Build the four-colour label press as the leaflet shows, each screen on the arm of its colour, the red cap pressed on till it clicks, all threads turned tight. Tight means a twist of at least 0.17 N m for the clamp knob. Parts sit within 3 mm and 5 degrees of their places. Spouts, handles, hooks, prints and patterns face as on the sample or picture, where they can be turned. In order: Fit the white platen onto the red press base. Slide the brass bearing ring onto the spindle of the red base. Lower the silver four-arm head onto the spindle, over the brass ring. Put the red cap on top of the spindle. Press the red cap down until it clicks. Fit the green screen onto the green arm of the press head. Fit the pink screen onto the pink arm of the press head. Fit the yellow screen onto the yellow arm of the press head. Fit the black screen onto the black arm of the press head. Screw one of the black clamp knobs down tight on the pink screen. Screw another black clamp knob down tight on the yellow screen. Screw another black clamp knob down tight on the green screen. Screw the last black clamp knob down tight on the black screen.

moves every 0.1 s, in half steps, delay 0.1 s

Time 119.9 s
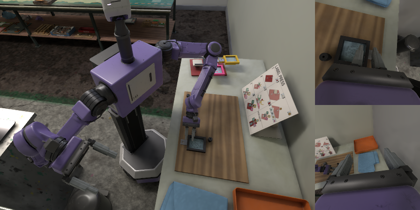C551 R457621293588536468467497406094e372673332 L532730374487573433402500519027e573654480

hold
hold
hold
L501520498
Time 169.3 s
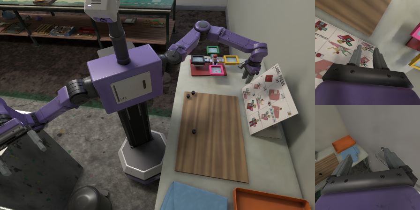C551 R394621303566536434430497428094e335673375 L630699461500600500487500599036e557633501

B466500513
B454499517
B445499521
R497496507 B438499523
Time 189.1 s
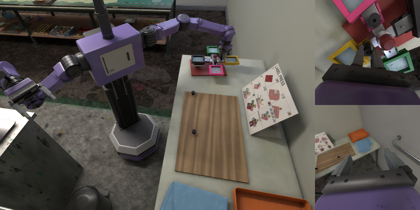C551 R387621352576536446443497418094e316673414 L617719549500600500440500580024e535647557

hold
hold
hold
L500498500500500500510
L500498500500500500506
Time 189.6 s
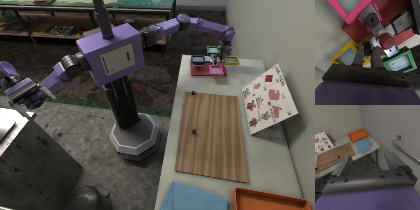C551 R387621352576536446443497418094e316673414 L617719549500600500442500582025e535647557

hold
hold
L500500500500476500500
L500500500500434500500
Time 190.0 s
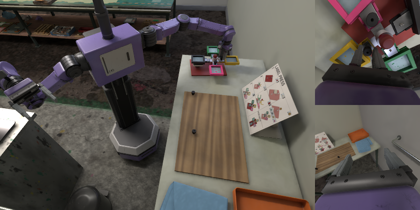C551 R387621352576536446443497418094e316673414 L617719549500600500442500582030e535647557

L500500500500396500500
L500500500500376500500
L500500500500370500500
L500500500500370500500e502496501
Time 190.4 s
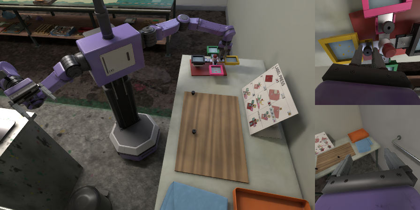C551 R387621352576536446443497418094e316673414 L617719549500600500406500534030e535647557

L500500500500370500500
L499500502500370500500
L502500501500370500500
L502500501500370500500
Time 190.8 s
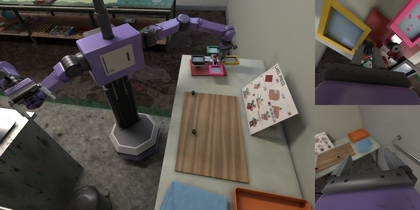C551 R387621352576536446443497418094e316673414 L617719549500600500410500457030e536647557

L500500500500370500500
L500500500500368500500
L500500500500368500500
L500500500500370500500
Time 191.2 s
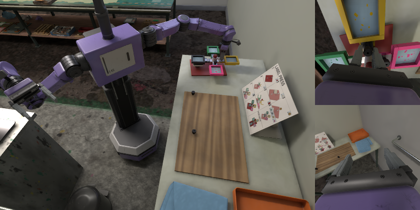C551 R387621352576536446443497418094e316673414 L617719549500600500467500405030e536647557

L499500502502370501500
L499500502502370501500
L499500502500370500500
L500500500500370500500e499496502
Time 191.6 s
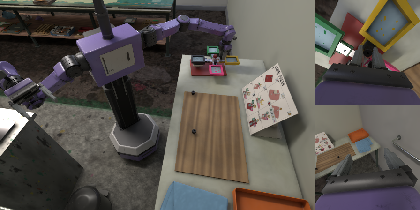C551 R387621352576536446443497418094e316673414 L617719549499600500544500410030e536648557

L499500502500370500500
L498500499502370501500
L498498499500370500500
L498500499500370500500
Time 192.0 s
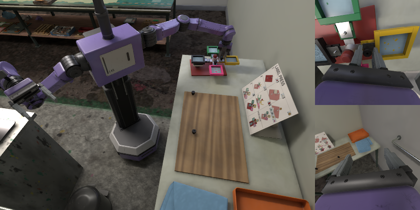C551 R387621352576536446443497418094e316673413 L617719549500600500595500468030e535648557

L500500500500392500500
L500500500500434500500
hold
hold
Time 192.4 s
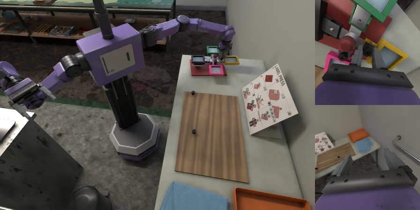C551 R387621352576536446443497418094e316673413 L617719549500600500597500525030e535648558

L500500500500500500490
hold
hold
hold
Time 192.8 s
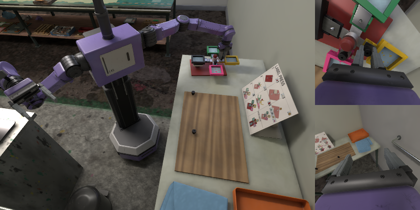C551 R387621352576536446443497418094e316673413 L617719549500600500596500526024e535648558

L500500500500524500500
L502500501500566500494
L502500501500604500500
L502500501500624500500
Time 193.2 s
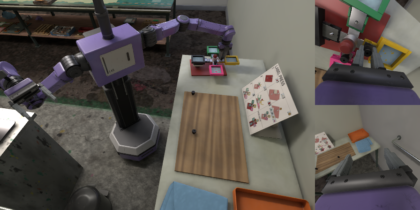C551 R387621352576536446443497418094e316673413 L617719549500600500600500504024e535648558

L500500500500630500500
L500500500500630500500
L500500500500630500500
L500500500500630500500
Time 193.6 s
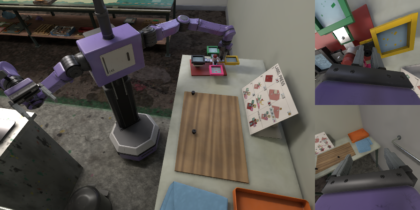C551 R387621352576536446443497418094e316673413 L617719549500600500574500433024e535648557

L500498500500632500500e503492499
L500498500500632500500
L500498500500630500500
L498498499500630500500
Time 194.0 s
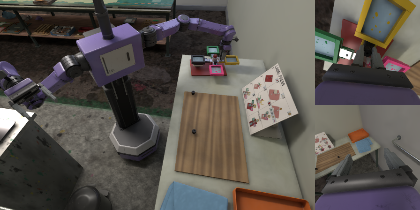C551 R387621352576536446443497418094e316673414 L617719549500600500503500400024e536647557

L498498499500630500500
L498498499500630500500
L498498499500630500500
L499498502500630500500
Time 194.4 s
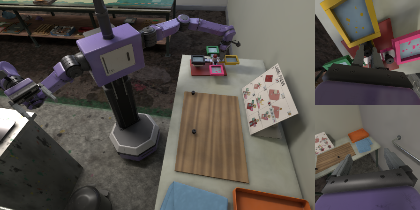C551 R387621352576536446443497418094e316673414 L617719549500600500432500427024e536647557

L499498502500630500500
L499498502500630500500
L500498500500632500500
L500498500500632500500
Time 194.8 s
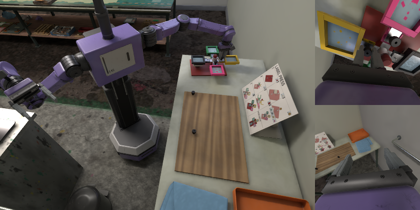C551 R387621352576536446443497418094e316673414 L617719549500600501400500497024e535647557

L500498500500630500500
L500498500500630500500
L500498500500606500500
L500498500500566500500e504492500
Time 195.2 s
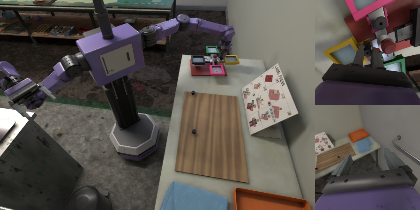C551 R387621352576536446443497418094e316673414 L617719549500600500428500569024e535647558

hold
hold
hold
hold
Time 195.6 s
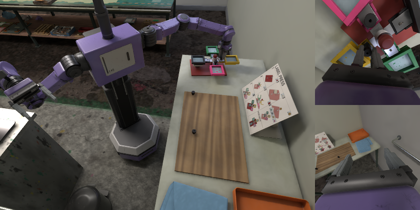C551 R387621352576536446443497418094e316673414 L617719549500600500443500582024e535646558

L503498499500500500510
L503498499500500500507
hold
hold
L497500501500476500500
